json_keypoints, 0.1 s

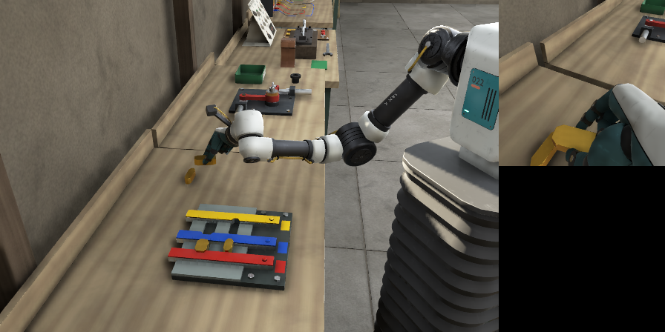R 523 -521 70, 55 -20 -81, -34 -94 1, 13, tips 15 26 124, 16 64 126, 7 45 63, -10 43 56, -22 42 51. Base. Camera 836 632 723, -31 -81 -50, -93 37 -1
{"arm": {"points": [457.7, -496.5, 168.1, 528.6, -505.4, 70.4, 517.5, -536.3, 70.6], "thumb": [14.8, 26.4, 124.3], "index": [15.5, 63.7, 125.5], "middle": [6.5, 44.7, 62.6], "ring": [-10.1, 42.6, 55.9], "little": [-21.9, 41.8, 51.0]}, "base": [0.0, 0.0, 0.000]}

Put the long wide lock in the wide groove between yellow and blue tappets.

{"arm": {"points": [463.0, -475.9, 168.8, 533.8, -478.5, 71.4, 530.2, -498.2, 71.4], "thumb": [16.7, 43.9, 119.3], "index": [18.2, 46.2, 119.6], "middle": [6.5, 44.6, 63.2], "ring": [-10.1, 42.6, 55.8], "little": [-21.4, 41.7, 51.1]}, "base": [0.0, 0.2, 0.000]}
